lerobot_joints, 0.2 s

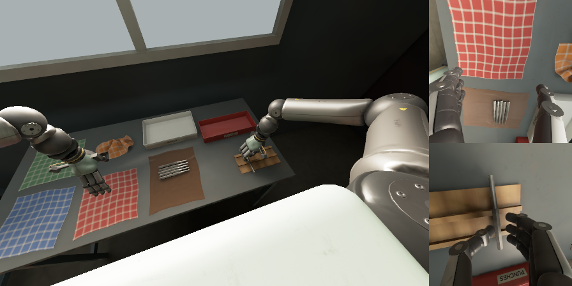R joints 76 65 -103 104 -59 -2 38, 452 -321 872, 0 20 -98, 2 98 20, 18, tips 0 -19 145, 23 18 146, 0 17 147, -23 18 147. L joints 110 54 -126 106 -68 5 -41, 498 339 987, 1 0 -100, 100 0 1, 126, tips 0 76 145, 23 -74 147, 0 -74 147, -23 -74 147. Torso joints 827. Base. Head -18 54. Camera 125 -23 1544, 56 -18 -81, -31 -95 0
{"right_j1.pos": 76.4, "right_j2.pos": 64.7, "right_j3.pos": -103.1, "right_j4.pos": 103.8, "right_j5.pos": -59.0, "right_j6.pos": -2.3, "right_j7.pos": 37.7, "right_grip.pos": 15, "right_thumb_x.pos": 0.0, "right_thumb_y.pos": -18.9, "right_thumb_z.pos": 144.6, "right_index_x.pos": 23.0, "right_index_y.pos": 17.9, "right_index_z.pos": 146.4, "right_middle_x.pos": 0.0, "right_middle_y.pos": 17.1, "right_middle_z.pos": 147.0, "right_ring_x.pos": -23.0, "right_ring_y.pos": 17.8, "right_ring_z.pos": 146.9, "left_j1.pos": 109.9, "left_j2.pos": 54.4, "left_j3.pos": -126.3, "left_j4.pos": 106.2, "left_j5.pos": -67.6, "left_j6.pos": 5.1, "left_j7.pos": -40.7, "left_grip.pos": 100, "left_thumb_x.pos": 0.0, "left_thumb_y.pos": 75.7, "left_thumb_z.pos": 144.9, "left_index_x.pos": 23.0, "left_index_y.pos": -74.0, "left_index_z.pos": 146.6, "left_middle_x.pos": 0.0, "left_middle_y.pos": -74.0, "left_middle_z.pos": 146.6, "left_ring_x.pos": -23.0, "left_ring_y.pos": -74.0, "left_ring_z.pos": 146.6, "t1.pos": 827.3, "forward.pos": 0.0, "left.pos": 0.0, "turn_left.pos": 0.0, "pan.pos": -18.1, "tilt.pos": 53.9}

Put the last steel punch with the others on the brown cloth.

{"right_j1.pos": 75.7, "right_j2.pos": 64.6, "right_j3.pos": -103.4, "right_j4.pos": 103.5, "right_j5.pos": -58.1, "right_j6.pos": -2.9, "right_j7.pos": 36.7, "right_grip.pos": 15, "right_thumb_x.pos": 0.0, "right_thumb_y.pos": -19.0, "right_thumb_z.pos": 144.5, "right_index_x.pos": 23.0, "right_index_y.pos": 18.0, "right_index_z.pos": 146.3, "right_middle_x.pos": 0.0, "right_middle_y.pos": 17.0, "right_middle_z.pos": 147.1, "right_ring_x.pos": -23.0, "right_ring_y.pos": 17.7, "right_ring_z.pos": 146.9, "left_j1.pos": 109.9, "left_j2.pos": 54.4, "left_j3.pos": -126.3, "left_j4.pos": 106.2, "left_j5.pos": -67.6, "left_j6.pos": 5.1, "left_j7.pos": -40.7, "left_grip.pos": 100, "left_thumb_x.pos": 0.0, "left_thumb_y.pos": 75.7, "left_thumb_z.pos": 144.9, "left_index_x.pos": 23.0, "left_index_y.pos": -74.0, "left_index_z.pos": 146.6, "left_middle_x.pos": 0.0, "left_middle_y.pos": -74.0, "left_middle_z.pos": 146.6, "left_ring_x.pos": -23.0, "left_ring_y.pos": -74.0, "left_ring_z.pos": 146.6, "t1.pos": 827.3, "forward.pos": 0.0, "left.pos": 0.1, "turn_left.pos": 0.0, "pan.pos": -18.1, "tilt.pos": 53.9}
